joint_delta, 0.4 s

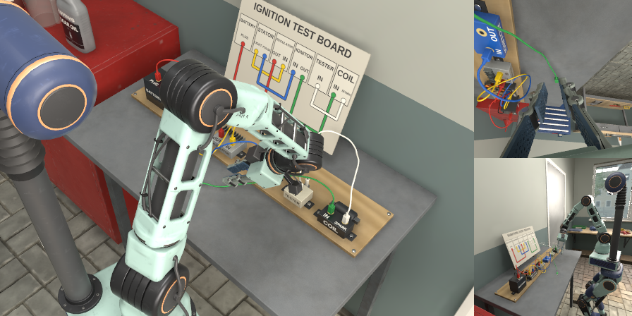R joints -24 22 -19 123 56 65 17, 358 230 126, -22 64 -73, -79 -56 -25, 24. Torso joints 342. Base. Camera -112 -488 1123, 38 56 -74, 83 -55 0

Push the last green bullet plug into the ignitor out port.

R520576528542640540481500
